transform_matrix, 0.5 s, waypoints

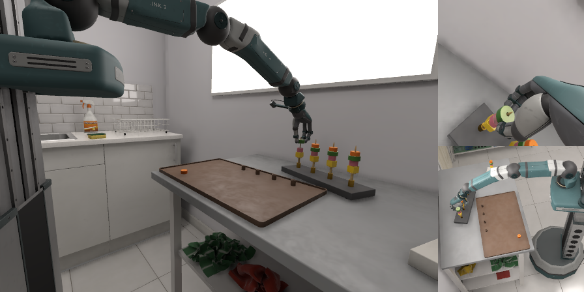R 830 131 149, 0 0 -100, 99 15 0, 28, tips 15 25 124, 23 68 125, 6 68 125. Base. Camera 185 -549 257, 37 92 -16, 93 -37 2
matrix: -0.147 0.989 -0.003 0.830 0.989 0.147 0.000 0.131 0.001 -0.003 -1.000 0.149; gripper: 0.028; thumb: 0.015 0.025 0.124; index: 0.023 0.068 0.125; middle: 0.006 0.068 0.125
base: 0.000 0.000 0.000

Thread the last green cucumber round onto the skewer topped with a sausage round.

matrix: -0.146 0.989 -0.001 0.831 0.989 0.146 0.000 0.131 0.000 0.000 -1.000 0.131; gripper: 0.035; thumb: 0.015 0.021 0.125; index: 0.024 0.073 0.125; middle: 0.007 0.072 0.125
